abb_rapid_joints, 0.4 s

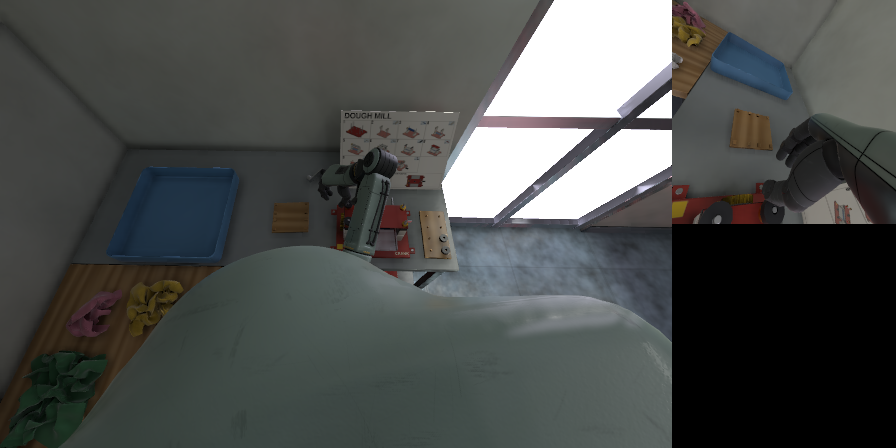R joints 36 15 99 36 -101 -63, 543 -183 949, 0 0 -100, 78 63 0, 37, tips 29 28 149, 30 84 150, 8 84 150, -13 48 80. Torso joints 739. Base. Camera 88 -19 1699, 43 -16 -89, -34 -94 0
MoveAbsJ [36.0,15.4,99.0,36.3,-100.9,-63.4], vmax, fine, tool0;
g_MoveTo 36.9;
Set_thumb [29.3,28.0,148.7];
Set_index [30.5,84.1,149.9];
Set_middle [8.1,83.9,149.9];
Set_ring [-13.5,48.4,79.6];
Set_torso [739.1];
Set_base [0.0,0.0,0.0];

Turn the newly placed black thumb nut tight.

MoveAbsJ [40.6,15.4,99.2,37.6,-103.2,-67.1], vmax, fine, tool0;
g_MoveTo 34.3;
Set_thumb [16.2,30.1,148.6];
Set_middle [8.1,84.0,149.9];
Set_ring [-13.5,48.4,79.7];
Set_base [0.3,0.0,0.0];
